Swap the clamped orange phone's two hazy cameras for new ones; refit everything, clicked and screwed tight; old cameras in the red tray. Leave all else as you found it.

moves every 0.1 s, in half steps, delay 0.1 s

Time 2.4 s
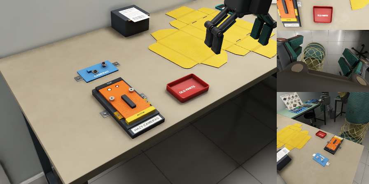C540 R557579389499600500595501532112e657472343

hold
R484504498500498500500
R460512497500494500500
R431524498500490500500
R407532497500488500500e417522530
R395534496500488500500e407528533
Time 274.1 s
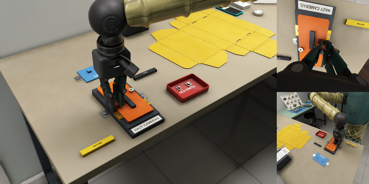C540 R485621390500600500412500453013e603545408

R501500498
R501504498
R500506500
hold
hold
R500502500
R500498500
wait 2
R500500500
R500504500
R500506500
Re499508502
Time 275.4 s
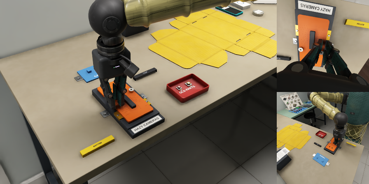C540 R485621390500600500412500453013e603545408

hold
R500508500
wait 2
R500502500
R501498498
hold
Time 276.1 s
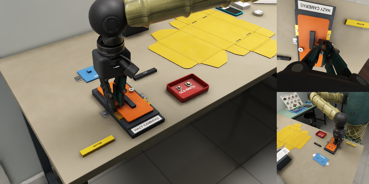C540 R485621390500600500412500453013e603546408

hold
R501500498
R501504498
R501506498
hold
hold
R501502498
R501498498
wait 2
R501500498
R501504498
hold
R501506498
hold
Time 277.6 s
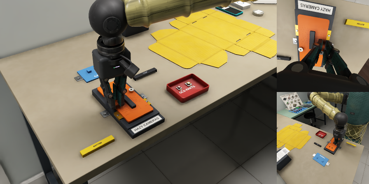C540 R485621390500600500412500453013e603545408

hold
R501502498
R501498498
Re502504501
hold
R501500498
R501504498
hold
R501506498
hold
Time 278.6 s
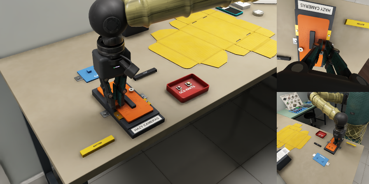C540 R485621390500600500412500453013e603545408

hold
R498506499500518500500
R494504498500540500500e488496496
R490504497498566499500
R487504498500590500500e483482489
R484504501500600500500e483482489
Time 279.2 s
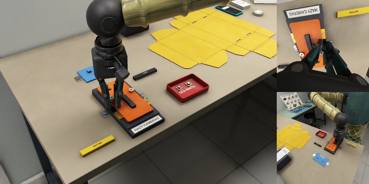C540 R484621389500600500401500489013e602543407

R485504504500602500500e484480488
R485504506500602500500e485476486
R488504509500602500500e485476486
R490504510502604501500e490476487
R493504512502604501500e490474487
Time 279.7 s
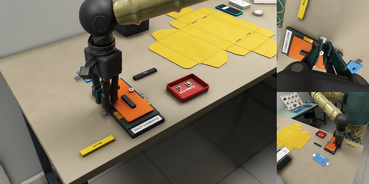C540 R480621391500600499434501575013e597537403

R495504514500602500500e491472486
R498504513500602500500e492470484
R502504514502604501500e495468484
R505504514501604498500e495468484
R508504513501602498500e493466482
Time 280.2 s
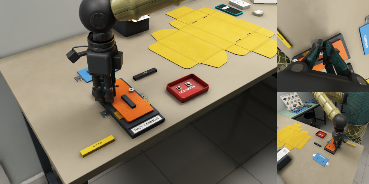C540 R479621395499600499525501597013e595530399

R509504512501596498500e495466481
R506504505501560498500e497478488
hold
hold
hold
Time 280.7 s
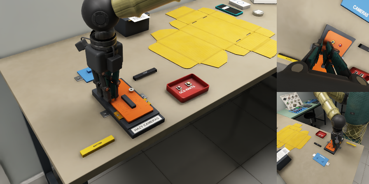C540 R480621397500600500572501569013e594523396

R500504497500484500510
R496504495500462500508
R494504491500434500500e502526514
R494500488500410500500e504534518
R498500486500400500500e507534518
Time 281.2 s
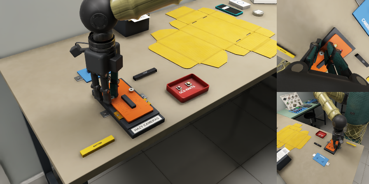C540 R479622395500600500541500591021e594526398

R499500484500400500500e505532516
R501498486500400500500e506530515
R502500487500398500500e506530515
R507500488500398500500e509528514
R508500489500400500500e512526514
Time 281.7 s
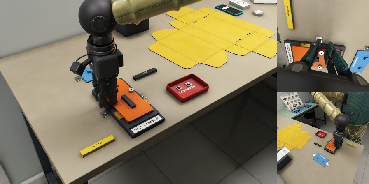C540 R480621391500600500448500586021e596535402

R511500488498400499500e512526514
R512500491498398499500e515526514
R514500495500398500500e515526514
R514500498500398500500e518526513
R514500501500398500500e516524512
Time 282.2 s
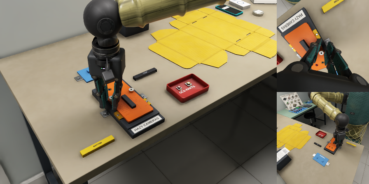C540 R483621389500600500401500516021e600542406

R513500502500406500500e514522511
R509500502500442500500e508512506
R503500500500480500500e500508503
hold
hold
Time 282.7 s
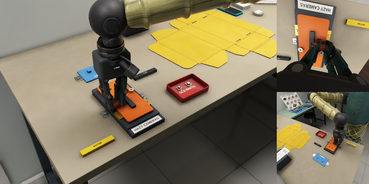C540 R485621390500600500412500453021e603547408

R500500500500502500487
hold
hold
hold
R498500499500502500500
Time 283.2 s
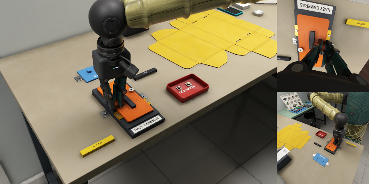C540 R485621390500600500411500453014e603547408

R497500498500516500500
R495500496500536500500
R490500497500566500500e489484492
R487500498500590500500e483482489
R486500499500600500500e484478488
